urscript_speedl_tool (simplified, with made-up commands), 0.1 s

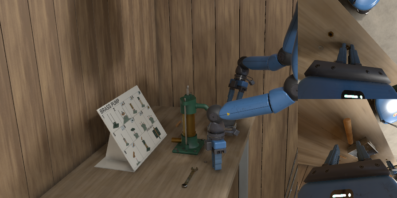R 435 613 1994, -31 92 -21, 56 0 -83, 51. L 235 697 1390, 0 100 0, 16 0 -99, 12. Base. Camera 1497, -2 27 96, 100 6 0

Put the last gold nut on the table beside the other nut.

right: speedl(in_tool([0.000, 0.000, 0.000, 0.00, 0.00, 0.00]), a=5)
right: rq_move(115)
left: speedl(in_tool([0.004, 0.002, 0.015, 0.00, 0.00, 0.00]), a=5)
left: rq_move(173)
set_base([0.000, 0.000, 0.00])
